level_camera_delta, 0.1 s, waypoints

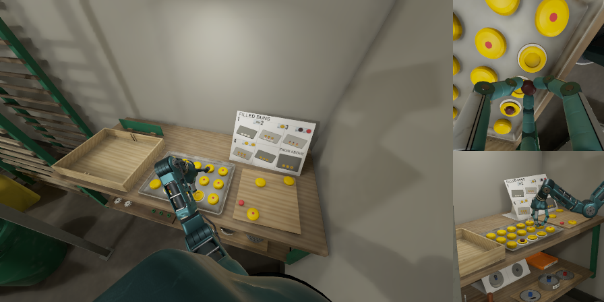R -173 636 389, 0 100 0, -38 0 -92, 22, tips 0 -19 152, 16 9 152, -18 10 152. Base. Head 47 45. Camera 1518, 0 71 71, 100 0 0

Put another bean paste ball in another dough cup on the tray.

R451520517500486501486t500503499i495499498m505497498 B501500500 E499500
